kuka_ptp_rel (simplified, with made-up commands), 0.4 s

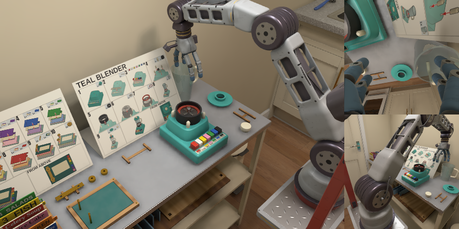R joints -4 38 66 -6 83 21, 947 16 202, -12 -11 -99, 95 -29 -9, 119, tips 18 -68 147, 18 68 147, -18 68 147, -18 -67 147. Torso joints 314. Base. Camera 139 881 924, 56 -54 -63, -68 -73 2

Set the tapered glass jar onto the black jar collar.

PTP_REL {A1 2.75, A2 2.61, A3 -4.13, A4 2.55, A5 -2.19, A6 -17.76}
GRIP(119.4)
